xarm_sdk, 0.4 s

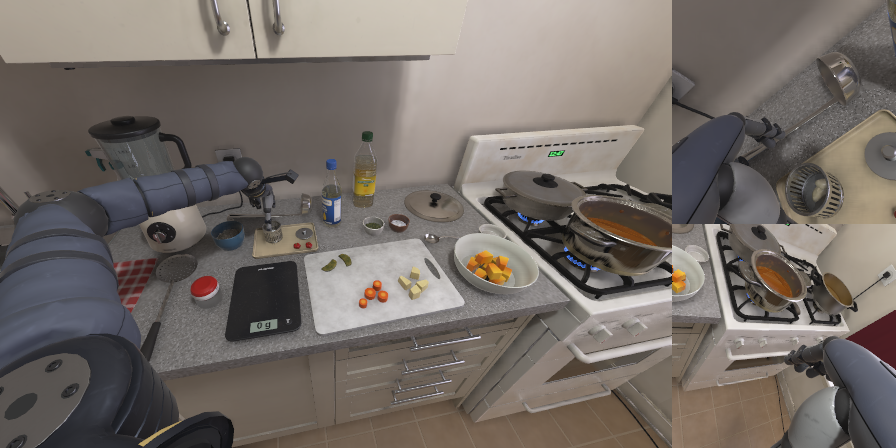R 465 -396 1262, 0 0 -100, 100 0 0, 96, tips 15 -12 123, 21 106 124, 4 106 125, -13 107 122, -28 104 102. L 562 561 1005, 0 -1 -100, -76 -65 1, 96, tips 16 12 123, 24 -106 124, 6 -105 126, -10 -40 66, -22 -39 60. Base. Head 32 38. Camera 123 46 1474, 67 42 -61, 53 -85 0
right.set_servo_cartesian([464.8, -395.7, 1262.1, -180.0, 0.0, 90.1])
right.set_gripper_position(850)
right.move_thumb(14.9, -12.0, 123.1)
right.move_index(21.1, 105.6, 124.2)
right.move_middle(3.9, 106.3, 125.3)
right.move_ring(-12.6, 106.7, 121.6)
right.move_little(-28.1, 104.4, 102.2)
left.set_servo_cartesian([562.3, 561.2, 1004.6, 179.6, -0.3, -49.6])
left.set_gripper_position(850)
left.move_thumb(15.5, 11.6, 123.2)
left.move_index(23.9, -105.8, 124.0)
left.move_middle(6.2, -104.9, 125.6)
left.move_ring(-9.9, -40.1, 66.1)
left.move_little(-21.5, -38.7, 60.0)
base.move(0.0, 0.0, 0.0)
head.move(32.0, 37.9)

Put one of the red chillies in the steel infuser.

right.set_servo_cartesian([464.9, -395.9, 1262.0, -180.0, 0.0, 90.1])
left.set_servo_cartesian([563.7, 551.9, 1005.3, 179.6, -0.3, -57.5])
left.set_gripper_position(649)
left.move_thumb(15.4, -4.7, 124.2)
left.move_index(24.0, -88.8, 125.6)
left.move_middle(6.1, -92.8, 125.4)
left.move_ring(-9.9, -40.1, 65.6)
left.move_little(-21.3, -38.7, 60.1)
base.move(0.4, 0.0, 0.0)
